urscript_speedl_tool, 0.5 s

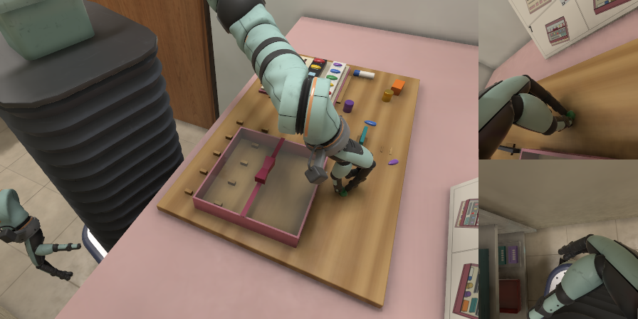R -427 704 311, 88 47 -3, -44 80 -41, 81, tips 13 -10 103, 18 89 104, 3 90 105. L 174 426 320, -2 100 -1, -99 -2 -16, 0, tips 13 -31 105, 13 -48 106, 5 -37 63. Base. Camera 1255, -2 74 67, 100 2 0

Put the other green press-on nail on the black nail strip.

speedl(in_tool([0.000, 0.000, 0.000, 0.00, 0.00, 0.00]), a=5) # right
rq_move(0) # right
set_thumb([0.000, 0.000, 0.000]) # right
set_index([0.000, 0.000, 0.000]) # right
set_middle([0.000, 0.000, 0.000]) # right
speedl(in_tool([-0.033, -0.030, -0.001, -0.01, -0.01, 0.36]), a=5) # left
rq_move(255) # left
set_thumb([0.000, 0.000, 0.000]) # left
set_index([0.002, 0.000, -0.002]) # left
set_middle([0.000, 0.000, 0.000]) # left
set_base([0.000, 0.000, 0.000])
